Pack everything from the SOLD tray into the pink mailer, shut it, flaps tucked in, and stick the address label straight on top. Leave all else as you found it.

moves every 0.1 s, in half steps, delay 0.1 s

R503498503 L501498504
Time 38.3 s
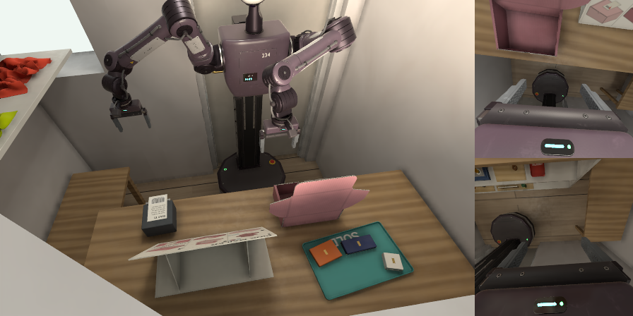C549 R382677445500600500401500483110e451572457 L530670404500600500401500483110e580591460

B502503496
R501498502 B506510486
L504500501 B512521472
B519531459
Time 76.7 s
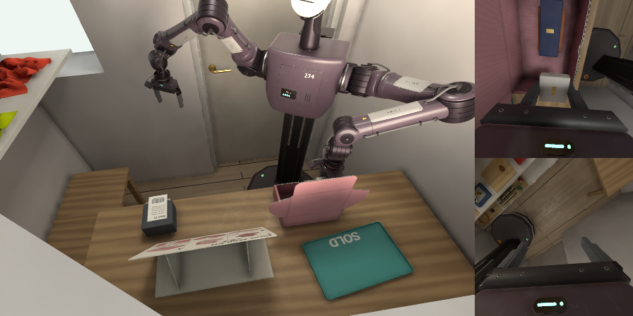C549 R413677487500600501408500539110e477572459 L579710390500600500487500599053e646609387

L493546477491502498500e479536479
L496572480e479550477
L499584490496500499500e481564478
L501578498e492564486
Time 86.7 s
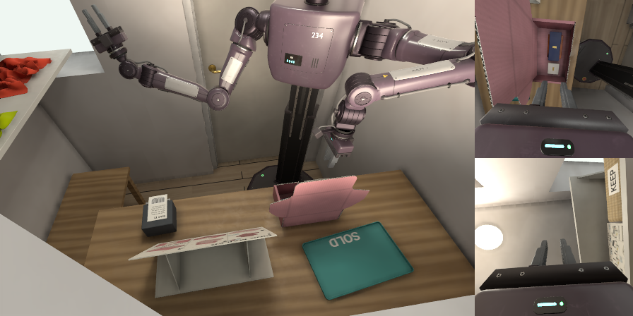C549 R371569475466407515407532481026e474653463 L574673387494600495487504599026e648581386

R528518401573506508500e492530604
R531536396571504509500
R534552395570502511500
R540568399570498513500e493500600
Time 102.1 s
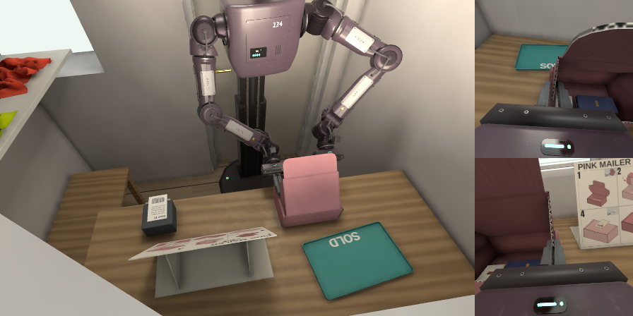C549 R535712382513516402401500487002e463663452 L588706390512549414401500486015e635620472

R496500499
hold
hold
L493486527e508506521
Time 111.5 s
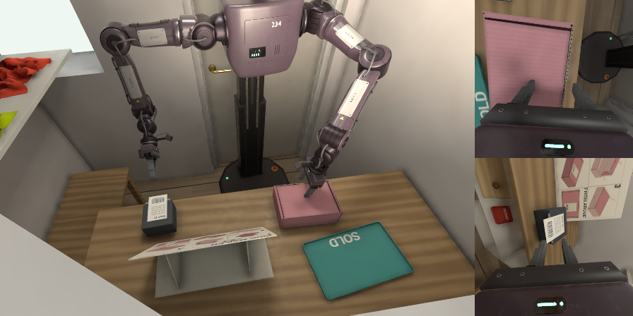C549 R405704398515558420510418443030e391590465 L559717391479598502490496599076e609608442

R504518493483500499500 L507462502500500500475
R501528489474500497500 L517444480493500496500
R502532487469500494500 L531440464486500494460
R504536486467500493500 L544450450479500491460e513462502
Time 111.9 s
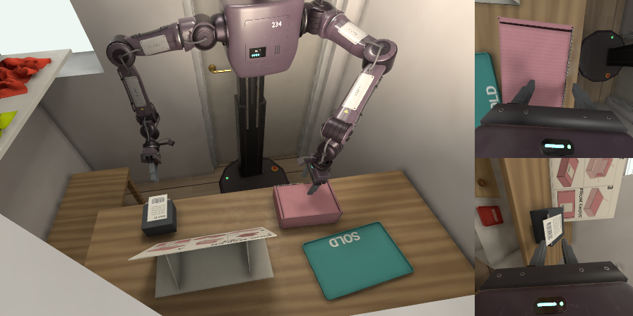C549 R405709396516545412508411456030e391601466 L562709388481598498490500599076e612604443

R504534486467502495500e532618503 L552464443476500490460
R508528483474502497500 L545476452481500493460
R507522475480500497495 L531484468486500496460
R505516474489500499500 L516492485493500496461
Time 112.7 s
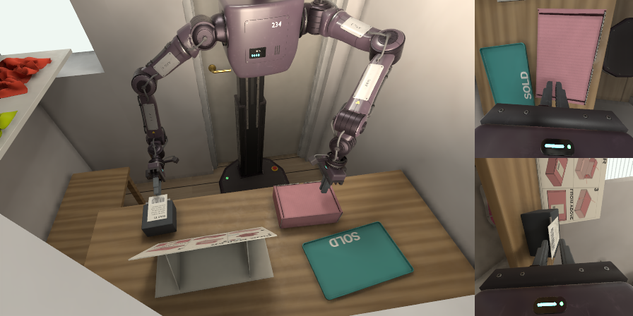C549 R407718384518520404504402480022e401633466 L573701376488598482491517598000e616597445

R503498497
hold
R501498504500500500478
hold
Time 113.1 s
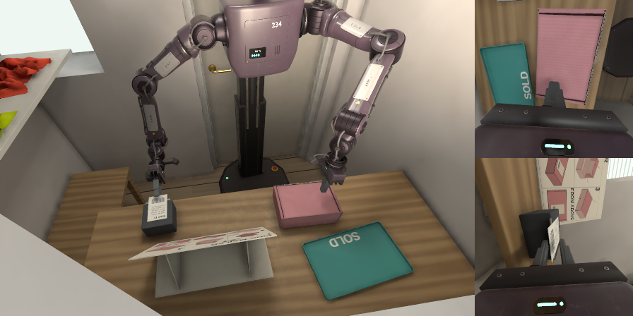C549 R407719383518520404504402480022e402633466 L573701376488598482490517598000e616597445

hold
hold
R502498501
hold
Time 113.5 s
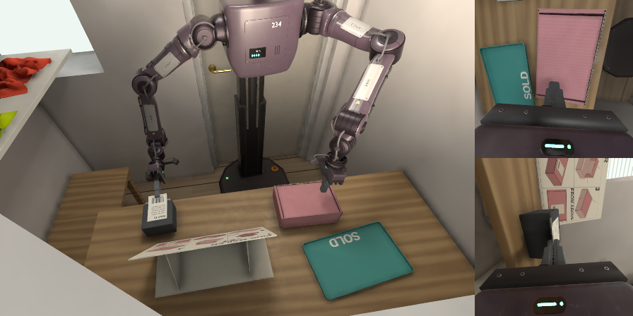C549 R407719383518520404504402480000e402633466 L573701376488598482490517598000e616597445

hold
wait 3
L505500503
hold
hold
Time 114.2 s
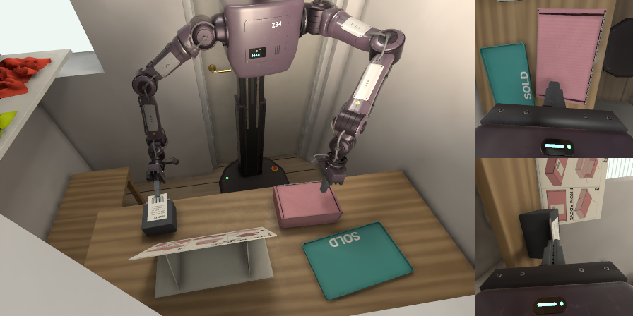C549 R407719383518520404504402481000e402633466 L573701376488598482490517598000e616597445

hold
hold
Re502498487
hold
Re507498479
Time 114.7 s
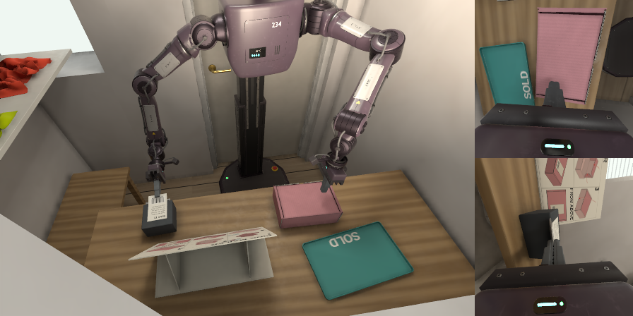C549 R407719383518520404504402481000e402633464 L573701376488598482490517598000e616597445

hold
R502496501e503492480
R501480504
R502458506
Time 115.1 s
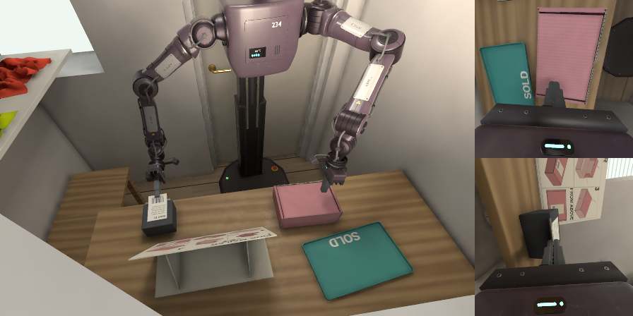C549 R407718383518520404504402480000e402631461 L573701376488598482490517598000e616597445

R500440508
R506426507500500500500
R531426506
R557438504500500500500
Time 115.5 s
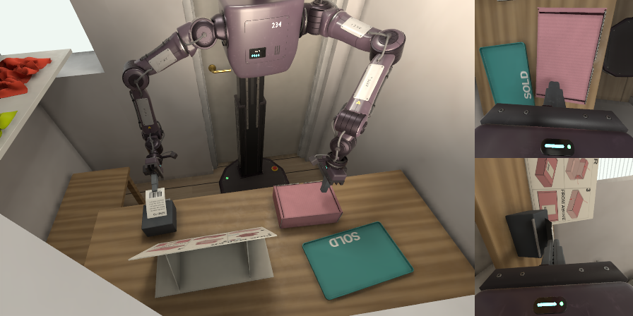C549 R409705384517521404504402480000e395616461 L573701376488598482490517598000e616597445

R584464503500502500500
R601488502502502501500
R607500503
R607500503502500499500
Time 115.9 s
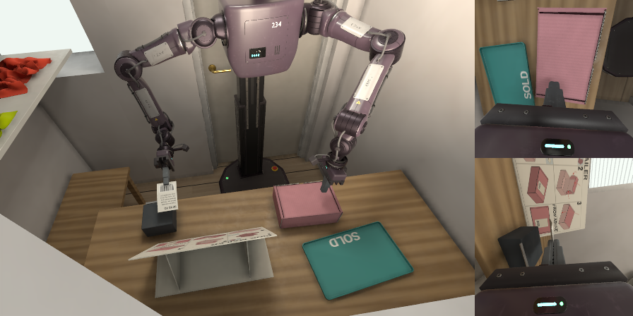C549 R425699384516522404504402478000e394613461 L573701376488598482490517598000e616597445

R607500503502502499500e521538479 L501498504
R605500503e526544476
R607500503e529550477
R607502505502502499500
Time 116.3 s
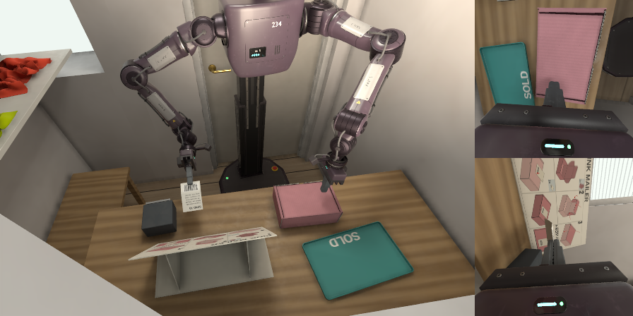C549 R448699384515523404504403477000e399621458 L573701376488598482490517598000e616597445

R607500503
R607500503502502501500
R607500505
R605500505
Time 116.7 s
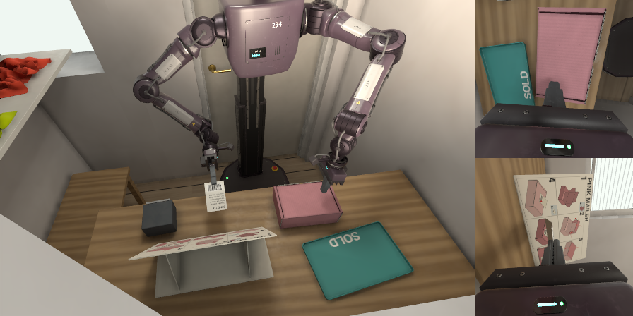C549 R475700385513525404504403475000e410638453 L573701376488598482490517598000e616597445

R605500503502502499500
R605502503
R605502503502502499500
R605500503502502501500e587548490
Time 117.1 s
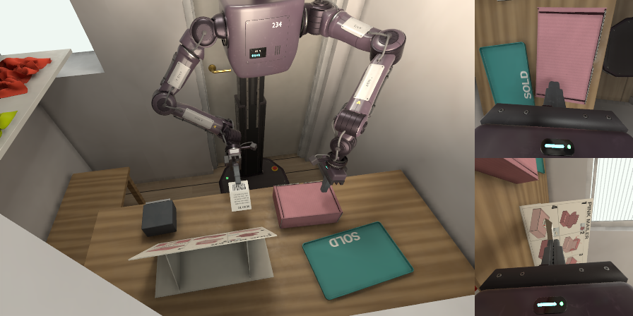C549 R498700385512526404504404474000e426652451 L573701376488598482490517598000e616597445

R607500503e592542488
R607500503502500499500e594538494
R605500503502502499500e596532500
R603498504502502501500e601524502
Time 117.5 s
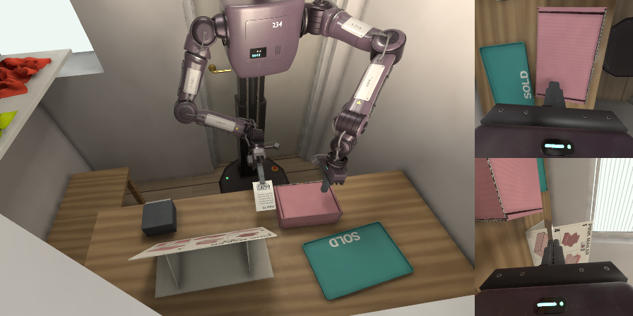C549 R522701385511528405503404472000e448660450 L573701376488598482490517598000e616597445

R603500504502502501500e602518506
R603500504e603510510
R603500504502500499500e603502512
R597500504504500499500e599496513
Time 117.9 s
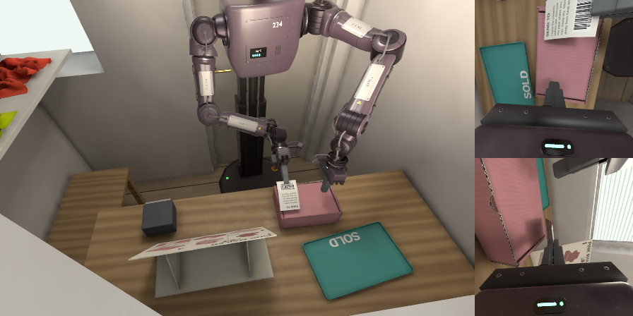C549 R546701385509529405504404471000e471663453 L574701376488598482490517598000e616597445

R576500505e580492510
R551500504502500499500e557488502
R523498502e530492498
Re509498495
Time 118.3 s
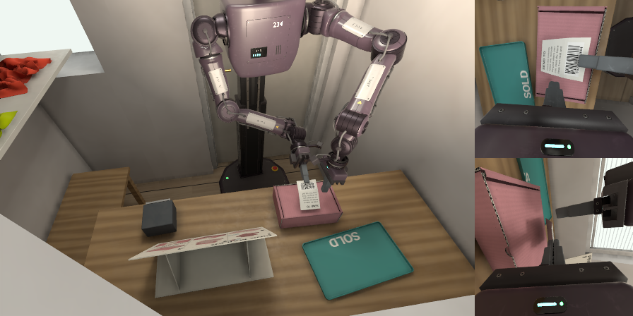C549 R560701386509531405504405470000e483661454 L574701376488598482490517598000e616597445

hold
hold
hold
hold
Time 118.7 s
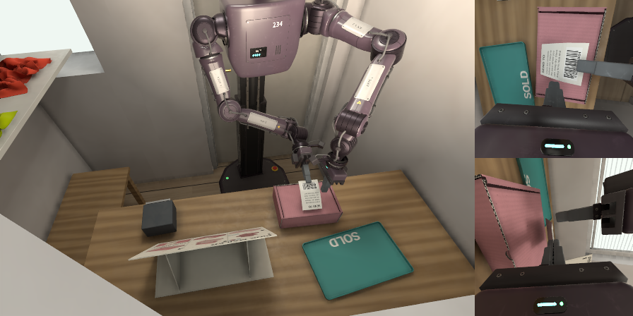C549 R561701385509531405503405469000e483661454 L573701376488598482490517598000e616597445

R497500503
R494500502
R494498502
hold
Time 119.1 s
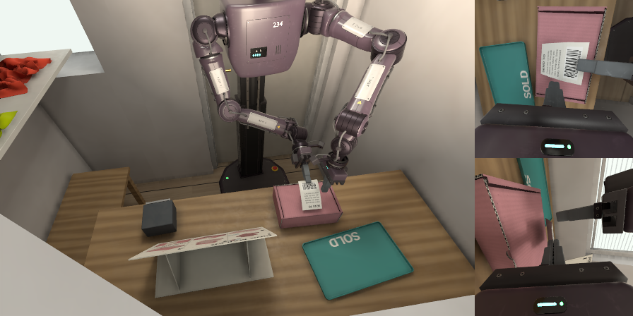C549 R561701385509531405504405469000e483661454 L574701376488598482490517598000e616597445

hold
R496498501 L496500501
R485498500 L484506496
R473502499500502500500 L470512490
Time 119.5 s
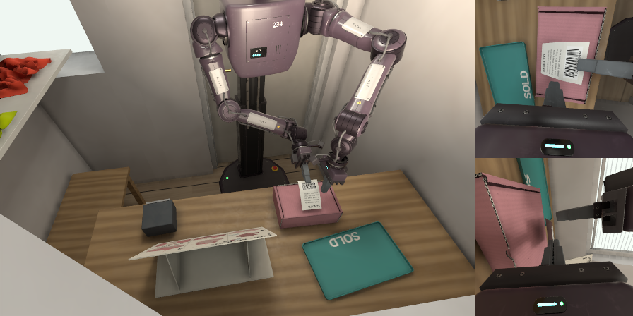C549 R560701385509531405504405469000e482661454 L573701376488598482490517598000e615598444

R469508501 L461516486498500501500
R474512503 L460516484
R485518504 L463516486
R496524507 L463518486
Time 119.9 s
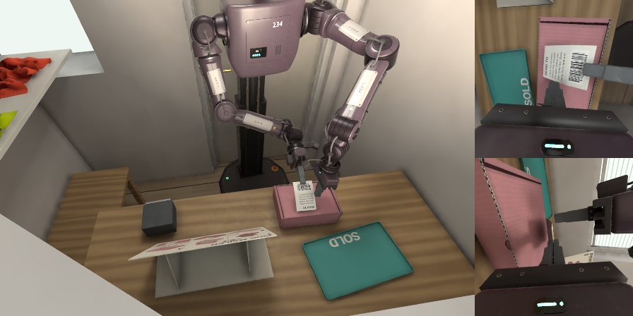C549 R555704385508531405503405469000e478662454 L565705372488597481490518598000e608601441

R499528513 L463518486
R498528513 L465520487
R498526513 L475528493
R497522511 L487536498500502500500
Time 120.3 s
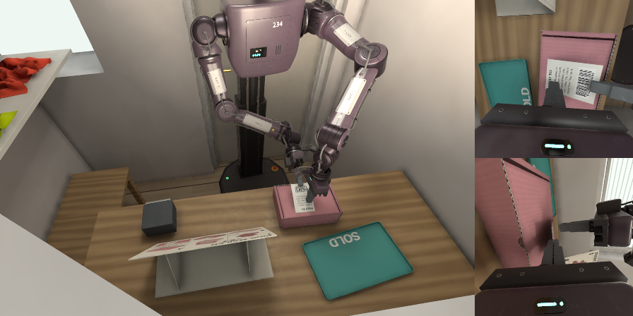C549 R555709387508531405503405469000e479663457 L559709369488597481490518598000e602605438

R498514507 L496530501
L499522502
R499498502 L501518502
R499498502500500500513 L499516502
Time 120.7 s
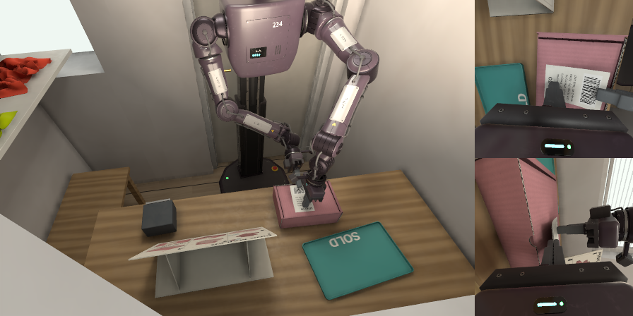C549 R555713388508531405503405469000e481663459 L557716368487597481491517598000e598609437

L499512502
hold
hold
hold
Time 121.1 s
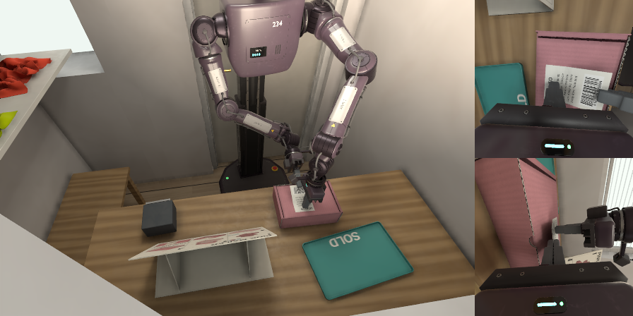C549 R555713388508531405503405469001e481663458 L557717368488597481491518598000e597610437

hold
hold
hold
hold
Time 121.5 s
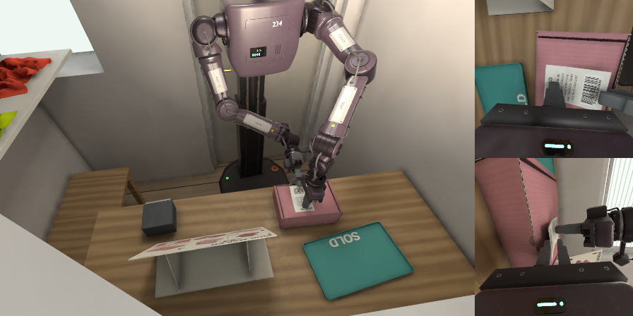C549 R555713389508531405503405469013e481663459 L557717368488597481491518598000e597610437

hold
hold
R498498499
R499498496
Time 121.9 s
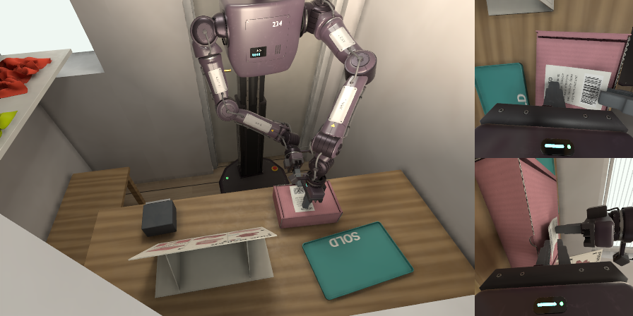C549 R554713389508531405503405469013e481663458 L557717368488597481491518598000e597610437

hold
hold
hold
R496492522
R488484539502500499503
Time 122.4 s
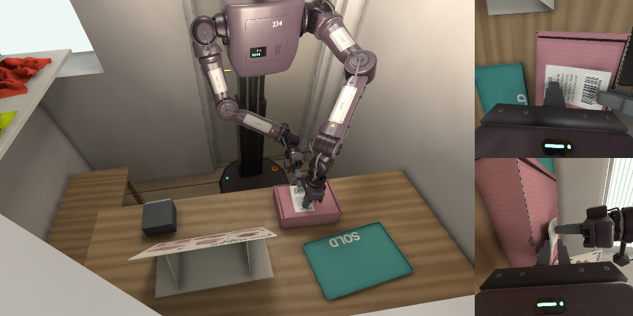C549 R555713388508531405503405469013e481663458 L557717368488597481491518598000e597610437

R461486530513500501500e446516513
R430490512521500502504e411520523 L497508505
R410490497526500503500e398514529 L498492515
R405492490528500502500e401502516 L496476530
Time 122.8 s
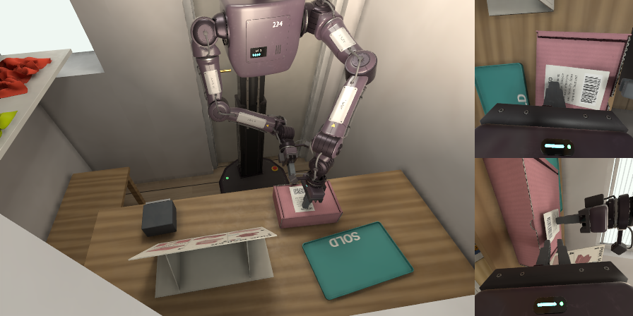C549 R546710394508540409504408461017e469666462 L557717368487597481491518598000e597610437

R410492490528500502500 L496482543e534478511
R418492496525500501503 L496500551
R433494498521500500500 L498518536
R454498499515500502500 L498526515
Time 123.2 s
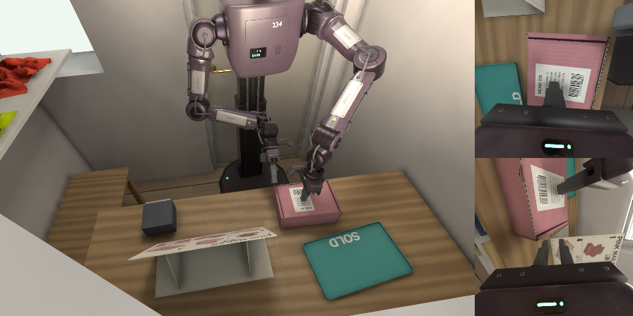C549 R524709392507560420506420440020e444664464 L556716377488597481491518598000e605608440

R476500496 L499518502
L499508504
R500500500 L500492515501500502500
L498476528
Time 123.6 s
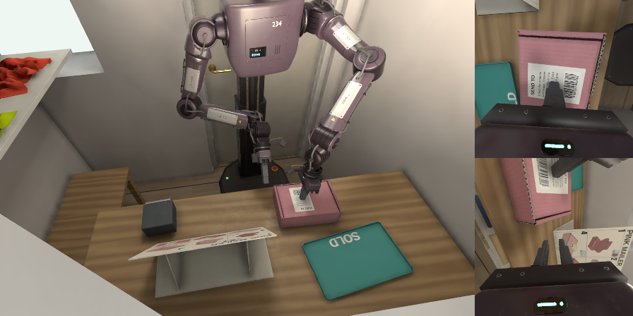C549 R520708391507564423507423437020e441663464 L556717378488597481491518598000e604609440

L495482541
R499498504500500500500 L494500552
R499498504 L496518537
L499526513
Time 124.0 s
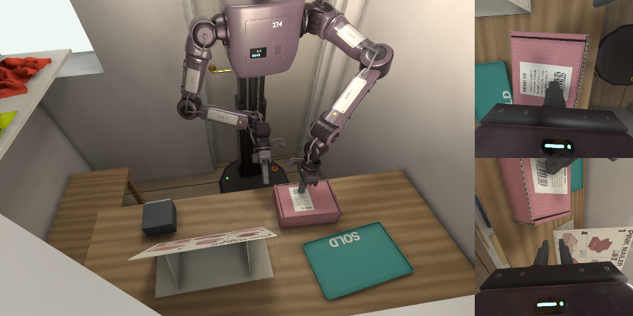C549 R520708391507564423506423437020e441663464 L555716387487597481491518598000e610608443

L501518502
L501510502
hold
hold
hold
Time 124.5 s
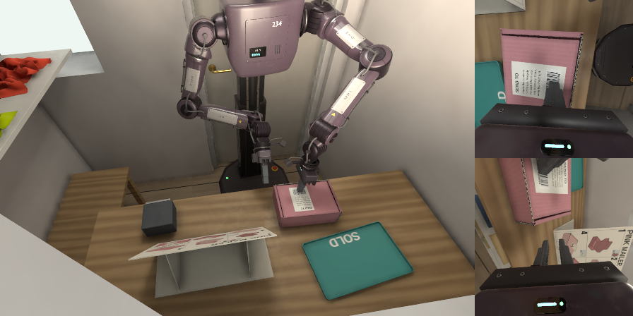C549 R520708391507564423506423437020e441663464 L555718387487597481491518598000e610609443

hold
R502500501
hold
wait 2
R485482500500500500517 L501486502e499488496
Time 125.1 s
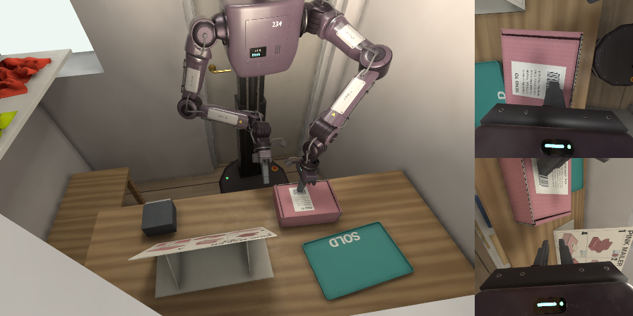C549 R520709391507564423506423437020e441663464 L555718387487597481491518598000e610609443

R468462499500500500540 L505460503500500500516e510468499
R452444499500500500540 L523432506e530456510
R446434499500500500540 L544420515500500500540
R454442501500500500540 L564428521500500500540
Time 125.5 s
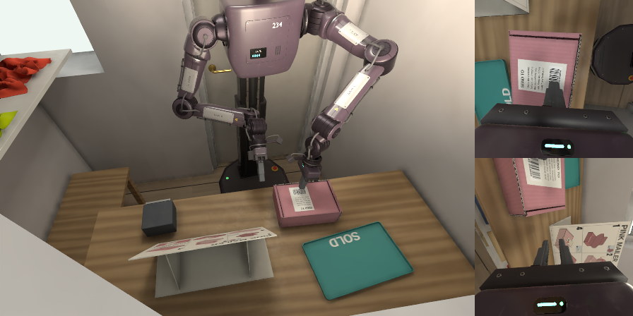C549 R512700390507564424507423436028e432659463 L559708388487597481491518598000e617600446

R469460501500502500540 L580442525500500500540
R485480500500502500530 L586452525500500500540
L583456522500500500540
L566464519500500500537
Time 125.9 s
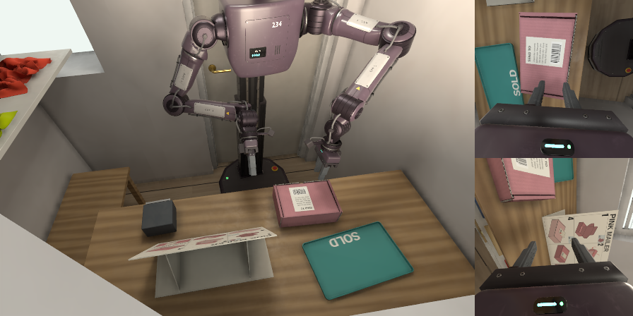C549 R507692390507564424506423436080e428657463 L576695393487597481491518598051e631593458

L546474514
L521486509e507488510
hold
L498500501
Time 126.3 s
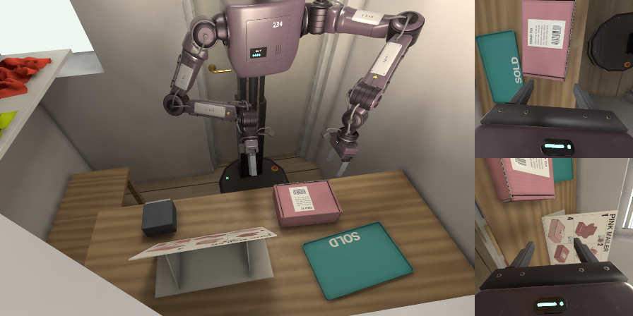C549 R507692390506564424506423436080e428657463 L585690395487597481491518598080e634590462

L500500500
hold
hold
R499498504
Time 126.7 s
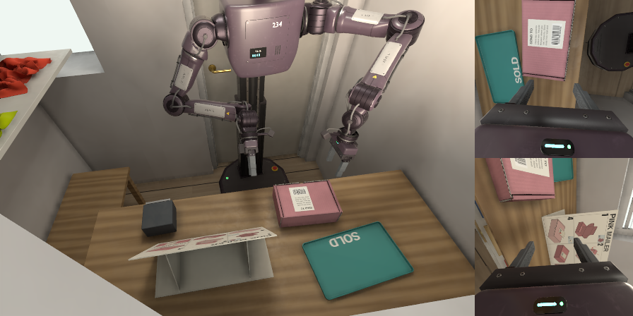C549 R507692390506564424506423436080e428657462 L585690395487597481491518598080e634590462

R499498504 L496498501
R499498504
L499498502
hold
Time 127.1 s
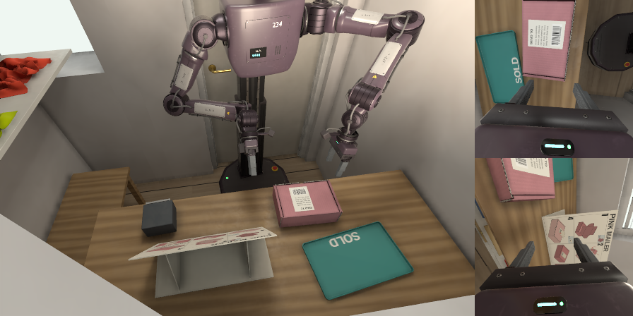C549 R507692390506564424506423436080e428657463 L584690395487597481491518598080e634590462

hold
hold
hold
hold
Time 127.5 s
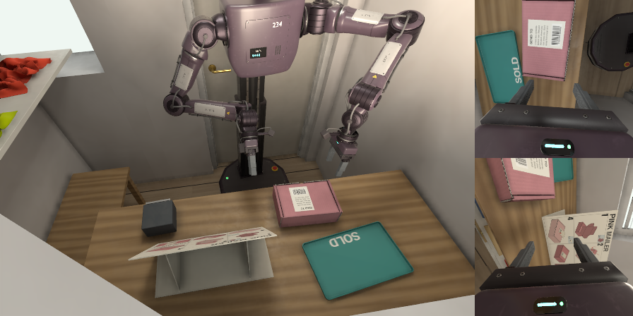C549 R507692390506564424506423436080e428657462 L584690395487597481491518598080e634590462

hold
hold
hold
hold
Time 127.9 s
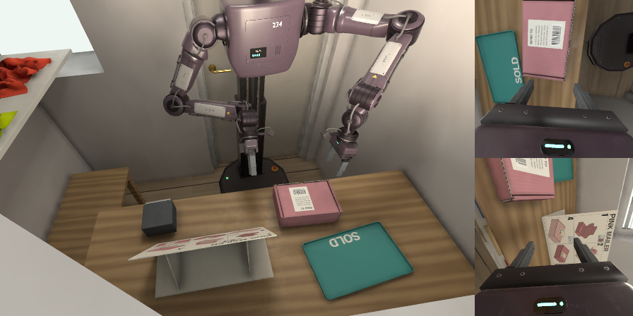C549 R507692390506564424506423436080e428657463 L584690395487597481491518598080e634590462

done
